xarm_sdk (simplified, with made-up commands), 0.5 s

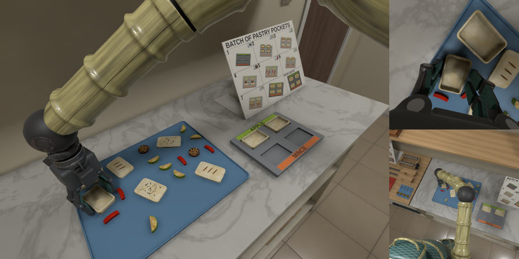R 742 243 30, 0 1 -100, 36 -93 -1, 61. Base. Camera 333 173 499, 64 -41 -65, -57 -82 -6
arm.set_servo_cartesian([742.3, 243.2, 30.4, -179.7, -0.3, 21.2])
arm.set_gripper_position(465)
base.move(0.0, 0.0, 0.0)

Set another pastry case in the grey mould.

arm.set_servo_cartesian([742.2, 242.8, 27.6, -179.7, -0.3, 21.2])
base.move(0.1, 0.0, 0.0)
